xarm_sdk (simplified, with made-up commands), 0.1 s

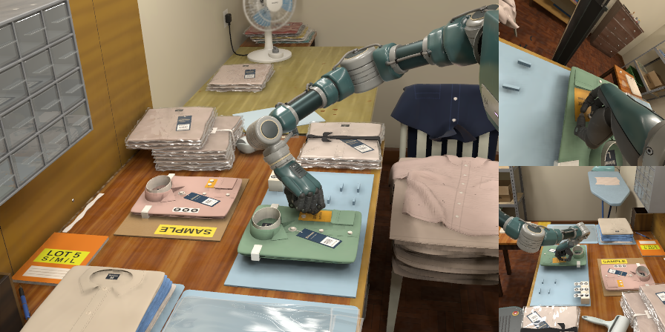R 475 -129 44, 4 -1 -100, -86 52 -3, 1, tips 17 34 106, 19 56 108, 7 45 63, -10 43 56, -22 42 51. Base. Camera 464 1166 796, 9 -90 -43, -100 -7 -7
arm.set_servo_cartesian([474.5, -128.6, 44.1, -178.0, 0.8, -121.1])
arm.set_gripper_position(12)
arm.move_thumb(17.0, 34.3, 106.3)
arm.move_index(18.6, 56.0, 107.8)
arm.move_middle(6.6, 45.3, 62.5)
arm.move_ring(-10.0, 42.9, 55.9)
arm.move_little(-21.8, 42.0, 50.7)
base.move(0.0, 0.0, 0.0)

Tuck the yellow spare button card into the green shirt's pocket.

arm.set_servo_cartesian([463.4, -127.3, 43.9, -178.5, 0.6, -121.2])
arm.set_gripper_position(0)
arm.move_thumb(16.9, 38.2, 104.2)
arm.move_index(19.1, 51.3, 105.2)
arm.move_middle(6.6, 44.9, 62.7)
arm.move_ring(-10.1, 43.1, 55.8)
arm.move_little(-21.3, 41.5, 51.0)
